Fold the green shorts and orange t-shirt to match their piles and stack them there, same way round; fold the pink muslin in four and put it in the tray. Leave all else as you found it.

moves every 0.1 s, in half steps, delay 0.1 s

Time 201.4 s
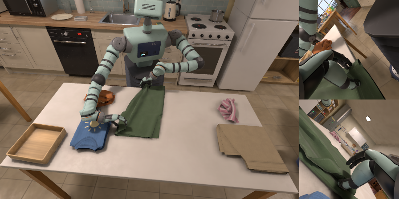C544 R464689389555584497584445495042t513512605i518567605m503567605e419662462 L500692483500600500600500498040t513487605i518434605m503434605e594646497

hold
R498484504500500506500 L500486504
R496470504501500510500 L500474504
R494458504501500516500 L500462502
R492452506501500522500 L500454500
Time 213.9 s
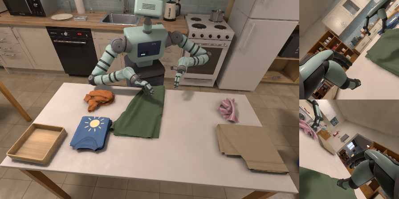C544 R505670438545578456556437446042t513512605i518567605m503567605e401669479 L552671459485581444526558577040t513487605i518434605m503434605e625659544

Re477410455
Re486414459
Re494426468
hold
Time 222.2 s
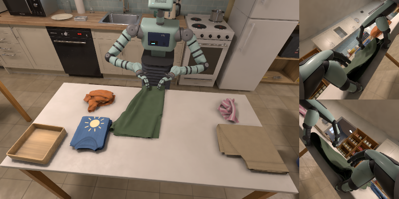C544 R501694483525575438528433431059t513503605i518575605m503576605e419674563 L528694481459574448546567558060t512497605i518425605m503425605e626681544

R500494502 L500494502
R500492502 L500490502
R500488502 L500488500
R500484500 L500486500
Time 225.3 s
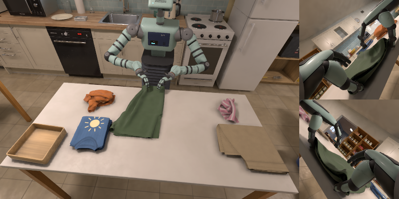C544 R501690481525576440527435429061t513502604i518575605m503576605e419671560 L527689475459574448546567558059t513497605i518425605m503425605e625678538

R501494504t487527495e497500507 Lt499500499
R499492504e497500505 L500498500
R501498506t494516496e497502505
R501496510t505489503e499502504
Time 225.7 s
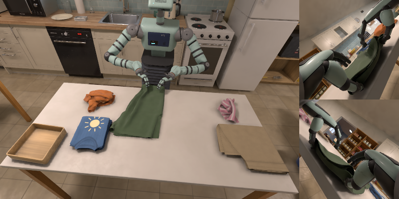C544 R501690481525575438528434430036t501527600i518575605m503576605e418672561 L527690474459575448546567558059t513496604i518425605m503425605e625678538

Rt508479504e498500502 Lt499501500
R500494502t510479504 Lt499501500
R500494498t507487501
R499494494
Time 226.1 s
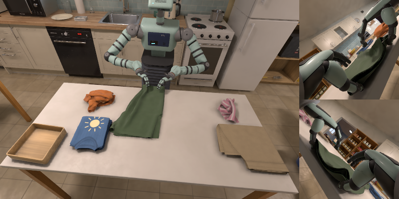C544 R501689482525574438528433431057t510506604i518575605m503576605e418671561 L527690474459574448546567558060t513497604i518425605m503425605e625678539

R499496492t502497500
R499498492
R499498494
hold
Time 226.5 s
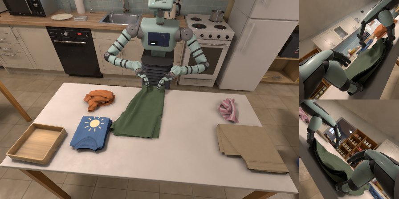C544 R500689480525574438528433431060t512503604i518575605m503576605e418671560 L527690474459575448546567558060t513497604i518425605m503425605e625678539

R500496500 Lt500500501
hold
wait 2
R502500500508500503500t500504500i500498500m500499500 L498500498507498495500t500502500
R501502496519500507500t501509500i500495500m500497499 L498502498514498488500t500495500i500505500m500503500
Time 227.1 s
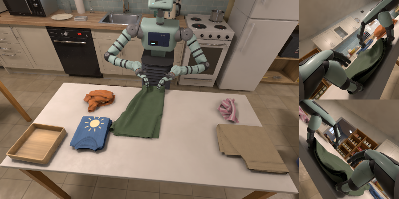C544 R500689480525575439528434430060t512502604i518575605m503576605e418670559 L527690475459575448547566559059t513496605i518425605m503425605e625677537

R501502494521500509500t500504500i500498500m500499500 L498504498518500485500t501483499i500512500m500507499
R501504496521500509500t500511500i500493500m500495500 L498502498520500485500t501480498i500514499m500508499
R502502498523500509500t500498500i500501500m500499500 L498500498520500485500t502473494i499519497m501512498e492458459
R502502498523500509500t500499500i500499500m500498500 L498500498518502485500t499509500i500494500m500498501
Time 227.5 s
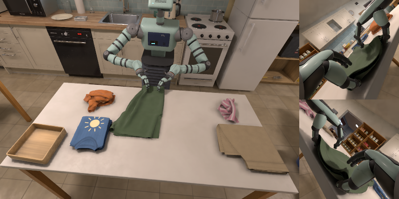C544 R501691478520585452532448421048t513511605i518570605m503572605e419663552 L527691474468586459553552568034t513481604i518437605m503432604e624669529

R502502498523500509500i500501500e507458465 L496502499518502485500t499519501
R502502498521500509500t499500500i500499500m500498500 L498502498520500485500t498519502i501493501m500500501
R502502498521500509500t500505500i500497500 L498502500520500485500t500510500i500496500m500499500
R502502498523500509500t500512499i500493500m500497500 L498502500520500485500t500501500i500499500m500501500
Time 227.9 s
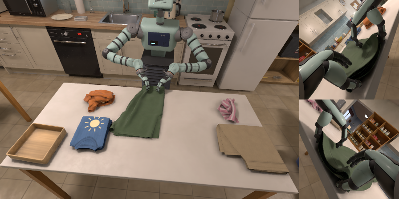C544 R501692478513593467535464413050t513508605i518571605m503571605e420655546 L526693474478594472558535574047t513491605i518432605m503432605e621662523

R502502498523500509500t501520497i500488499m500494499 L498502500520500485500i500499500
R502502498524500511500t501520496i500487498m500492499 L500502500518500485500t500499500
R500502498524500511500t501511498m500493499 L500502500518500485500t500493500i500504500m500502500
R500502500521500507500t500503500i500496500m500494500 L498502500518500485500t501485498i500509499m500505499
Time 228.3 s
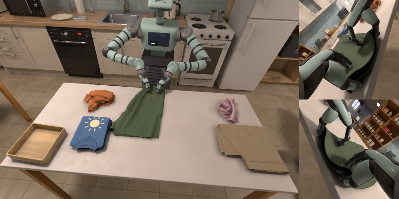C544 R501694478506599484537483408021t514527602i518558604m503564604e423649540 L526694474489598486561517577047t513491605i518431605m503431605e617656517

R502500500513500504500t499497502i500500501 L498500500511500490500t501484498i500510499m500505499
Rt499496502i500501501 Lt500489498m500506499
Rm500498500 Lt500496500m500505500
L501496504t499501500
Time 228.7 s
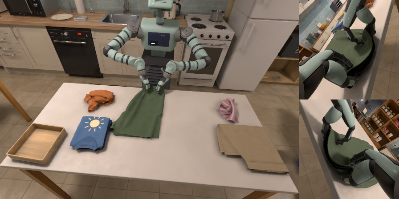C544 R501694478503600492537491407020t513525604i518556605m503560604e425647538 L526695474495600493561509578025t514476603i518440604m503437604e615654516

Rt500499500
Lt500502500m500502500
Rm500499501 Lt500502501i500500501
Lt500500501i500501500
R500498502t500506499i500497500m500497500 L500498500t500495500i500504500m500502500
R500500500t501513496i500492498m500495498 L498498498t501489497i500507498m500505499
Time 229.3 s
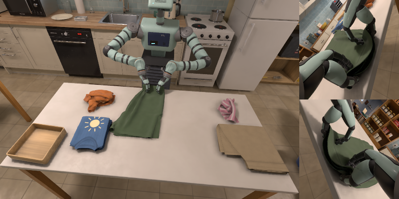C544 R501694478503600492537491407021t513524604i518556605m503558605e425647538 L526695474495600493561509578025t513479604i518442605m503440605e615654516

R502500498t502523491i499485495m501491497 L496498499t501481494i499513497m500508498
R502498498t503526488i499482493m501490497 L498498498t502478491i499515495m500509497
Rt503521490i499485494m501492498 L498498498t502478490i499515494m500510497
R500498500t503520490i500484494m500493498 L498498498t502482491i500514494m500508497
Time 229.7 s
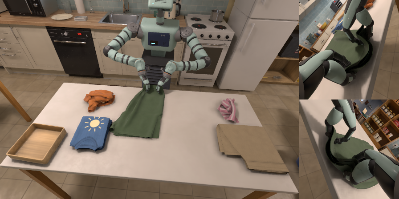C544 R501694477504600492537491407003t514536601i517550603m504552603e425647538 L526695473495600493562509578003t514465600i517450603m503448603e614654515

R502498498t503521489i500483493m500492497 L497498496t502481491i500515494m501507498
R502498498t503522488i499482492m500491497 Lt503480490i500516494m501507498
R502498498t502523488i496482492m500490497 L498498498t502480489i499517493m501508497
R502498498m500490496 L498498498t502479488i499518492m500509497
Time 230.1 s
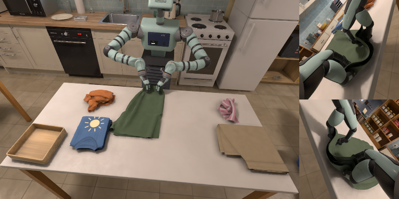C544 R501694476503600492537491407001t514536601i522548604m504552604e426647537 L525695472495600493561509578001t515464601i518450604m504450603e613654515

Rt503524487m500489496 L497498496t502478488i498519492
R502498498 L497498496t502477488
Rt504525486i492485493m501489495 L496500499i501519492m500508497
R502498498m501489495 L498500498t502475487i499520491m500509497
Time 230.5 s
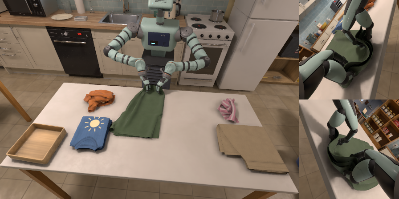C544 R502694476503600492537491407000t513536602i524546603m503550605e426647537 L525694471495600493561509578000t515465602i518451604m504453603e612654515

L498498498t502475486m500509496
Rt505525486i495482491 Lt502474486i497520490m501509496
Lt502474485i498522489m501510495
Rm501488495
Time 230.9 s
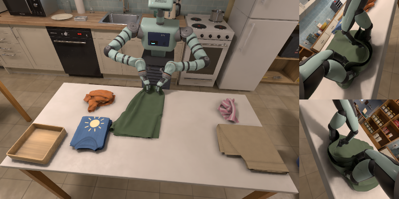C544 R502694475503600492537491407000t511537602i520547604m503550605e427647537 L524694471495600493561509578000t516465602i519451605m504453604e612654515

Ri496481491
hold
Rm500488495
Rt505526485
Ri497481490
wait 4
R498496500 L502494500
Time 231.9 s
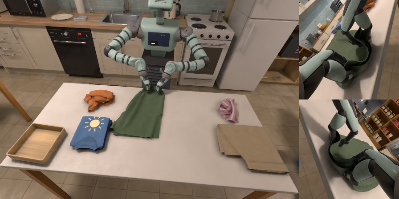C544 R502694475504600492537491407000t510537602i518547605m504550605e427647537 L524694471495600493561509578000t515464602i517451605m503454604e612654515

R498488500 L500486500
R498478498 L500478498
R500470498 L500470498t502474485
R500464498 L500464498
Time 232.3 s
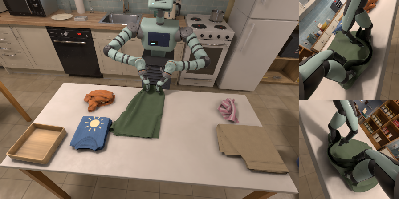C544 R502690474503600492537491407000t510537602i518547605m504550605e426645536 L524690470495600493561509578000t515464602i516451605m503454604e612652514

R500462498 L500462498
R500464498 L500462498
R500466498 L500466498
R500472498 L500474498
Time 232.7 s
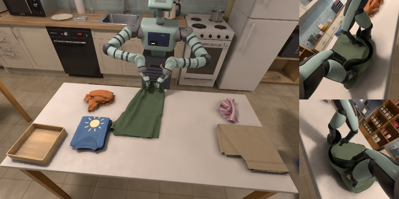C544 R501683474503600492537491407000t510537602i518547605m504550605e426640535 L524683469495600493562509578000t515464602i517451605m503454604e612648512

R500480500 L500482500
R500488500 L500488502
hold
hold
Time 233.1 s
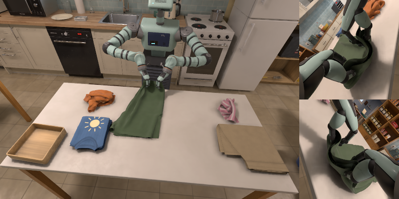C544 R501681473504600492537491407000t510537602i518547605m504550605e426639535 L524681469495600493561509578000t515464602i516451605m503454604e612646512

hold
R501498504
hold
L499496504
L499496506
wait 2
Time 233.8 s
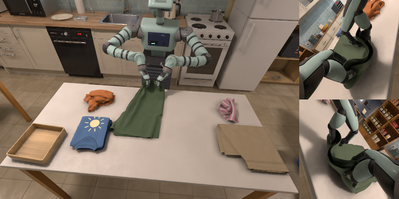C544 R501681473504600492537491407000t510537602i518547605m504550605e426639535 L524681469495600493561509578000t515464602i517451605m503454604e612646512

hold
R500490498 L500490498
R497482492500502500500 L501482492500498500500
R496472486500504500500 L500472486502496500500
R495466482500504502500 L500466484502494500500
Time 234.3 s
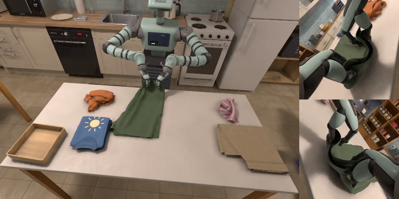C544 R501678471503600492535491407000t510537602i518547605m504550605e426637534 L524678467495600494560508579000t515464602i517451605m503454604e611644511

R493460479502506502500e510470488 L499460480500494500500
R493456477502508500500e510468488 L501458476500494498500
R493456477500506500500 L501456476500492498500
R493456477500506502500 L501454476500492500500
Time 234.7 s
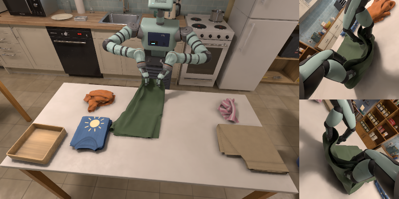C544 R499669466503600493531493405000t510537602i518547605m504550605e428631532 L524670462496600494556507582000t515464602i517451605m503454604e608639509

R493456477502508502500 L501454476500494500500
R493456477502508500500 L501456478502494498500
R493460479500506500500 L503460479502494498500
R492464483500506502500 L501464482500494498500
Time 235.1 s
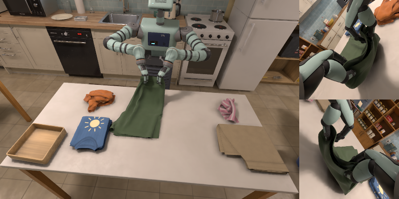C544 R498661460502600495526494404000t510537602i518547605m504550605e431625530 L524661457496600496553506585000t515464602i517451605m503454604e605633507

R494470487m500487494 L502472486500494498500
R495478491 L505480489
R495486497i499480490 L503488495
R496494501 L504494499
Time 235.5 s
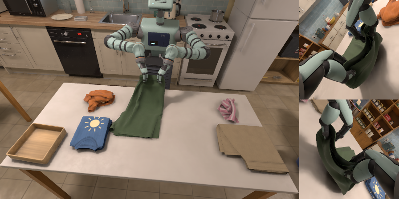C544 R498656458502600495525495403000t509537602i518547605m502550605e433623529 L523657454497600496551505586000t516464602i517451605m503453605e603630506

R496498503500502500500
hold
hold
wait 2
B505500500
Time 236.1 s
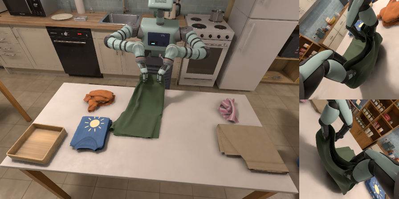C544 R498656457502600495524495403000t509537602i517547605m502550605e433623529 L523656454497600496551505586000t516464602i517451605m503453605e603630506

B514500500
R496502499500500502500 B524500500
B533500500
B541500499
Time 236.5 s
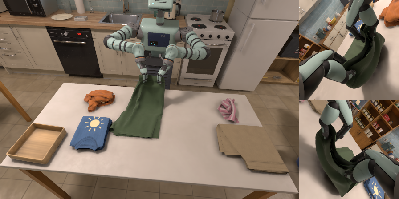C544 R497656451502600495524494403000t509537602i517547605m502550605e432623519 L522656447497600495551506586000t516464602i517451605m503453605e601631496

B548500499
B552500500
B555500500
B557500499
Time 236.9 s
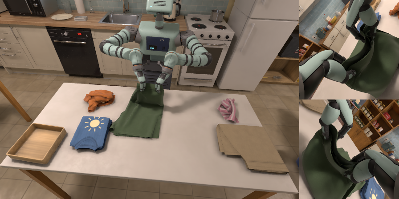C544 R493657429502600495524495403000t509537602i517547605m502550605e428623497 L519656425497600496551505586000t516464602i517451605m503453605e598630474

B556500499
B553500500
B549500500
R497494507 B543500499
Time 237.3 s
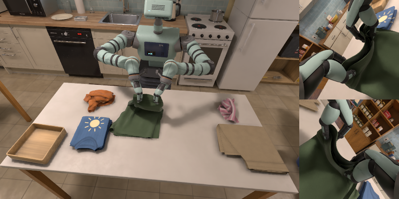C544 R490657405502600495524495403000t509537602i517547605m502550605e425623474 L515657401497600496551505586000t516464602i517451605m503453605e595630451

B535500499
B526500500
B516500500
hold
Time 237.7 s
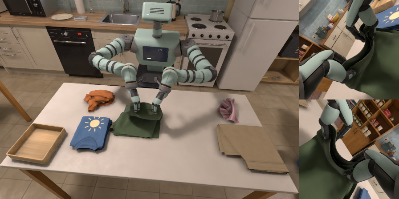C544 R487657391502600495524495403000t509537602i517547605m502550605e423623463 L513657387497600496551505586000t516464602i517451605m503453605e593630439

hold
hold
hold
hold
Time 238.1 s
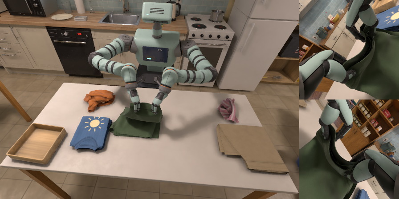C544 R487656391502600495524494403000t509537602i517547605m502550605e423623463 L513656388497600495551506586000t516464602i517451605m503453605e593630439

hold
hold
hold
hold
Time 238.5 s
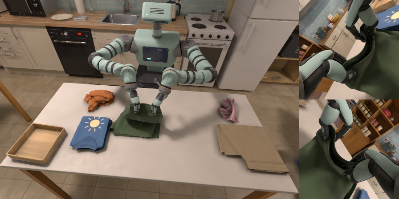C544 R487656390502600495524495403000t509537602i517547605m502550605e423623463 L513656387497600496551505586000t516464602i517451605m503453605e593630439

hold
R500498502500500500500 L500498502500500500500
R500498500 L500498500
R497502496 L501502496
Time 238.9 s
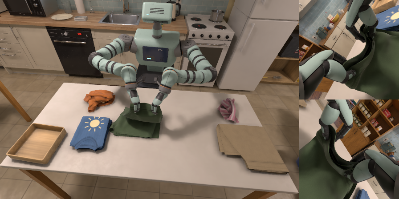C544 R487656391502600495524495403000t509537602i517547605m502549605e423623463 L513656387497600496551505586000t516464602i517451605m503454605e593630439

R497508490 L501508490500498498500
R495516482502502502500 L499516482502498498500
R494522475 L498522474502498498500
R494526471502502502500 L498528470502496498500
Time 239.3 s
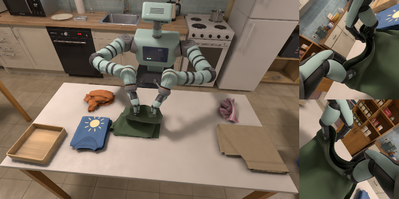C544 R487659387502600496523496403000t509537602i517547605m502549605e426625461 L512659384497600497550504586000t516464602i517451605m503453605e590632438

R493530469502502502500 L499530468502496498500
R494532471502502502500 L500532470502496498500
R492532473503502504500t508527485 L498534472502496498500
R492534475503502504500 L500534474502496498500
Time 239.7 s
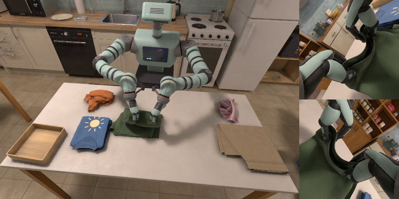C544 R486666380501600499522499402000t509537602i517547605m502549605e431628459 L511666376499600499548501588000t516464602i517451605m503453605e584635437

R493536477504502501500 L500536476503498495500
R493538479504504501500 L501536478503498495500
R493538479504504501500i499479490 L503538477503498495500
R491538481505502503500i499479489 L503540479503498495500
